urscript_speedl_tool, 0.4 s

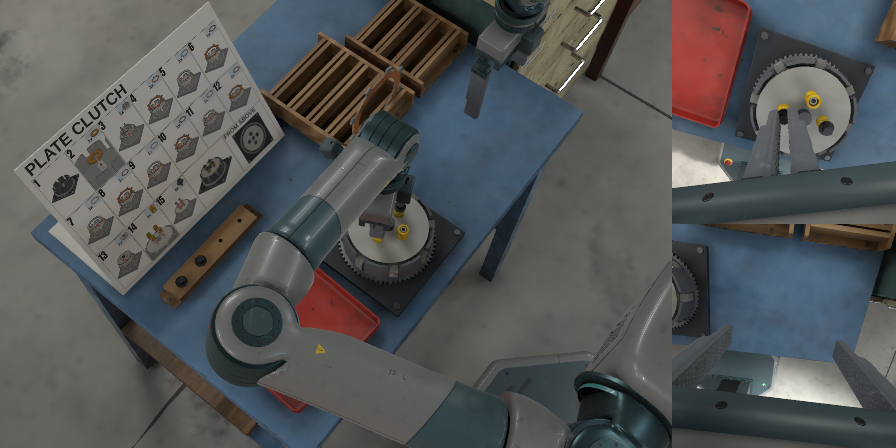R 271 1161 836, 0 100 0, 63 0 77, 128. L 73 1244 610, 0 100 0, 22 0 98, 11. Camera 2140, 0 90 44, 100 0 0

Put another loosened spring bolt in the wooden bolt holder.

speedl(in_tool([0.000, 0.000, 0.000, 0.00, 0.00, 0.00]), a=5) # right
rq_move(0) # right
speedl(in_tool([0.084, -0.013, -0.071, 0.00, 0.00, 0.35]), a=5) # left
rq_move(255) # left
